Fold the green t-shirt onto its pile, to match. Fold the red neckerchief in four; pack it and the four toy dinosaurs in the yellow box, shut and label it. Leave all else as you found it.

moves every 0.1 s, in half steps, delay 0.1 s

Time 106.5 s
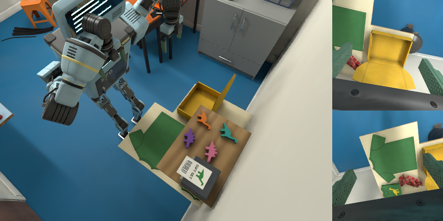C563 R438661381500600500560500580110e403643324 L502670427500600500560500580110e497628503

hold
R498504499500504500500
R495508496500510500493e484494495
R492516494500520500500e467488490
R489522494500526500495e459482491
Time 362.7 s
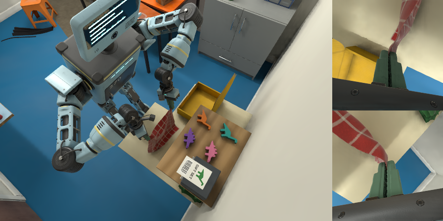C563 R465740330528594480537470412002e391697292 L498741375517593466416531545002e524654452

R462538529506494512500 L462538529508506509500
R464540527506494512500 L464540527508506509500
R465540526507494511500 L464540527508506509500
R465540526507494511500 L464540527509508507500
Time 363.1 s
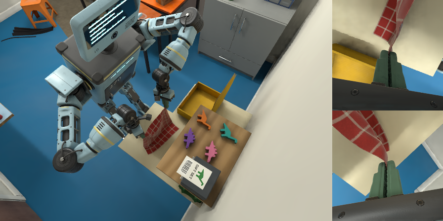C563 R457749336520597485544478413002e390701292 L490749381509595472417523550002e526658450

R465540526507494511500 L465540526509508507500e502514484
R465542526507494511500 L466540527508506509500
R468542525507494511500 L468542525507504508500
R468542525505496509500 L468542525507504508500
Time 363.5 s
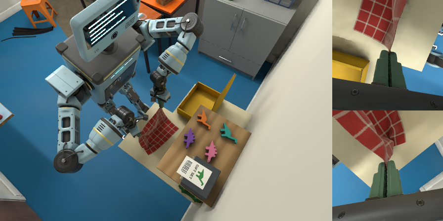C563 R449758342513599491549486414002e388705293 L483758387502597477418515555002e526663447

R468542525505496509500 L466542524507504508500
R466542524507494508500 L466542524505504506500
R467544523507494508500 L469544524505504506500
R470544522505496506500 L470542522507504508500
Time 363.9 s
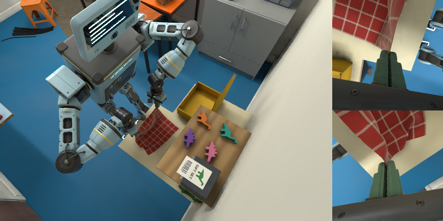C563 R442768347507600496553492415002e386710294 L475768392496598482419508558002e527670443

R475536519504496508500 L475534519505502506500
R483524515504496505500 L483524512502502504500
R492512507 L491512508
L498504503
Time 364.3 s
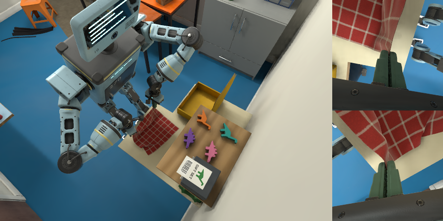C563 R438773350503600498555496417002e385713294 L471773395493598484420504560002e528675440

R500500500
hold
R500500500
hold
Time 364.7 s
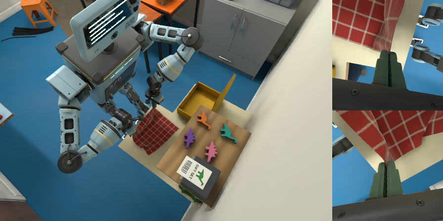C563 R438773350503600498555496417002e385713294 L471773395493598484420504560002e528675441

hold
R502496497500502500500 L508494493500498500500
R506492495500504500500 L515488487498496499500
R512490491502506501500 L526484477498494499500
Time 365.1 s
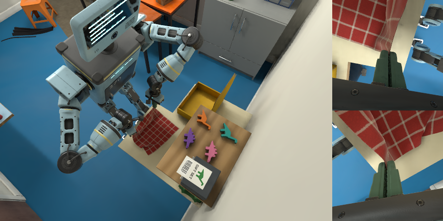C563 R439772349503600498553496416002e385713294 L474772393493598483419505558002e528674441

R515490487502508501500 L535484471497494498500
R519492482502508501500 L537486468496492495500
R521496483500508503500e510486497 L537490468496492495500
R525500481502508501500e510490500 L537496468497492498500
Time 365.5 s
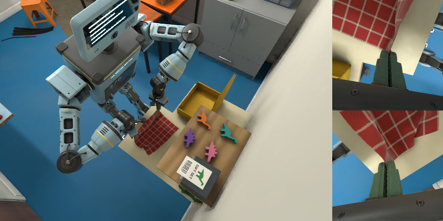C563 R443771346502600499548498412002e386711294 L482769386497598481416508553002e528672443

R526504480502508501500 L537504468497492498500
R528512476502508501500 L536512470497492498500
R532518472500508500500 L539516469497492498500
R534522473500508500500 L538522471497492498500
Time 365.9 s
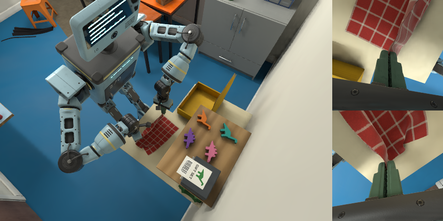C563 R449773341501600499543499410002e388711294 L489771381500598479413510549002e528674443

R534526473500508500500 L536526470497492498500
R532526475500508500500 L534528473497492500500e499518489
R530526475500508500500 L532528475497492500500
R528526476500508500500 L530528475498494499500
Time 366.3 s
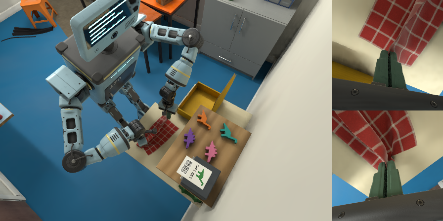C563 R457780335500600500537499407002e391714295 L498778374502597477410512543002e528678441

R527526478500508500500 L528530476498496499500
R525528481500508500500 L528534476498496499500
R522530482500508500500 L527538478498494499500
R518526483500506500500 L521532483
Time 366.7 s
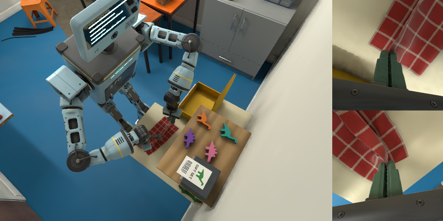C563 R461785331500600500532500405002e394716296 L503785370503597477409513540002e528684438

R513518490501504498500 L514524488499498502500
R506510495 L509512495499498502500
R501504498500502500500
hold
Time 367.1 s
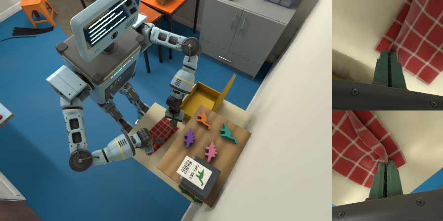C563 R463788329500600500530500405002e395717297 L505788368503597476409512539002e528687438

hold
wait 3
R501502498502502501500 L501504498
R502506497502502504500 L501508498501498498500
R504510495505504506500 L504512498503496500500
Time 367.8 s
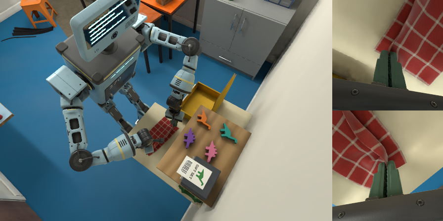C563 R463789329499600501529501404002e396718297 L505789368504597476408513538002e528688437

R505514494507506508500 L507514498504494501500
R506514495505506509500 L508516496
R506514495505506509500 L505516496503496500500
R505512494505504506500 L505512496503496500500
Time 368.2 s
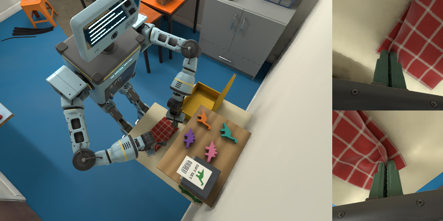C563 R465792328492599506524508403002e399719299 L507792367504598479407511535002e527690436

R504508495502504504500 L504508498502496501500
R501504498 L501504498
hold
L500500500
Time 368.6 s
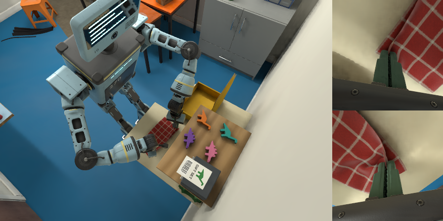C563 R465793327491599506522508403002e400720299 L507793367504598480406511534002e527691435

hold
R498500499502500501515 L500500500500500500515
R501500498500500500505 L501500498500500500506
R501500498498502499509 L503500500498500499506
R502498497498502496500 L504500498498498496500
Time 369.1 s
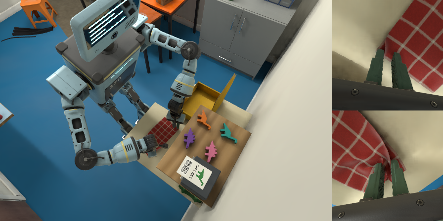C563 R465793327491599507522508403011e400720299 L508793367504598479406511534005e527691435

R502498491496502495519 L507498498498498496518
R503500490496504495500 L509498495498498499500
R504500488495504496500 L512500494498498499500
R506500479495504496500 L518500493496498495500
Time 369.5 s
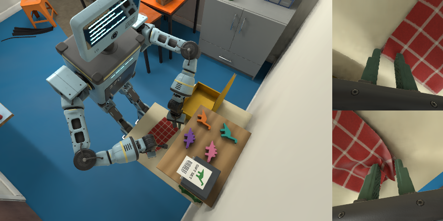C563 R465792325494600504520505402025e398719298 L509793366506597478406513532024e527691435

R509500472495506494505 L523500490495498494505
R511502466495506491500 L524498488495498494500
R511500466495506491500e492490497 L524498488496498495503e497496498
R507492475495508494500 L517492491495498496500e498490499
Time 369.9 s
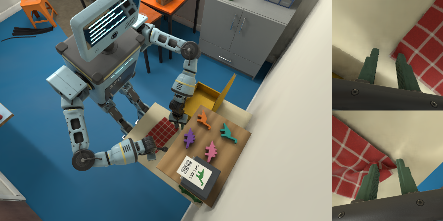C563 R468793319500600501516501401030e396718298 L514793364511596475406518530032e526691435

R503482487495508494505 L505482494497498498500
R498460496496510495500 L497464498498498499500
R498436499496510495500 L492442494498498499504
R497436500496508495500 L491440495498498499500
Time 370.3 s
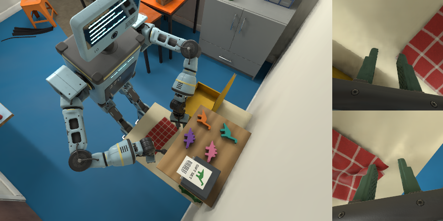C563 R468786316504600497509497400035e393714296 L515787363513595473406520528036e527686436

R496450502497506498500 L491454495
R499472502 L496476499
R502490501500500500505 L498492499
hold
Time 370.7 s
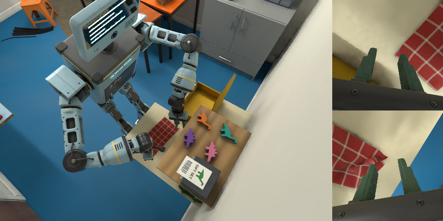C563 R468777317506600495506495400040e392712295 L514778362513595473406521528036e527682437

R500502500500500500496
hold
hold
R500500500
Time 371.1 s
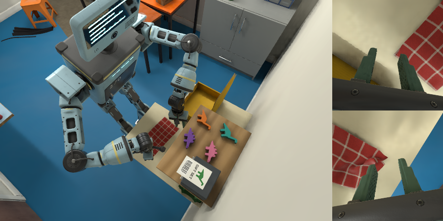C563 R468777317506600495506495400036e392712295 L514778362513595473406521528036e527682437

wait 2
R499500502502508501500
R498500503502516501500
R498502506503524500500
R498502509503530500500
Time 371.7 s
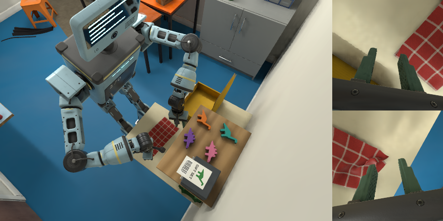C563 R467777317505600496495496400036e392713295 L514778362513595473406521528036e527682437

R498504509502534501500
R498506509502536501500
R498506506502536501500
R497506508502534501503
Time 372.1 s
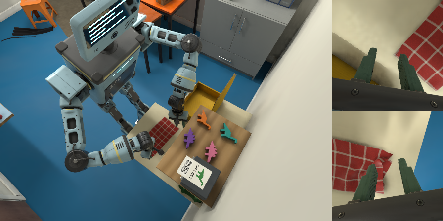C563 R467778319503600496469497405036e393714296 L513778362513595473406521528036e527682437

R498508509503534500500
R498510509503534500496e503504502
R498512509502534501500
R498512509502534501500
